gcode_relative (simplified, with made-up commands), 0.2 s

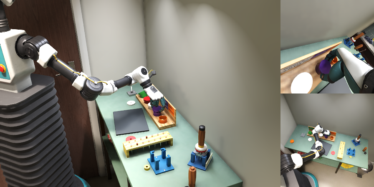R 326 -686 66, 0 1 -100, -26 -97 0, 47, tips 15 12 125, 24 74 125, 6 75 125, -10 43 56, -22 42 51. Base. Camera -948 -1223 873, 79 40 -46, 42 -90 -6

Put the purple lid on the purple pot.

G91 G1 X0.0 Y0.0 Z0.0 A0.0 B0.0 C0.0 S32.9
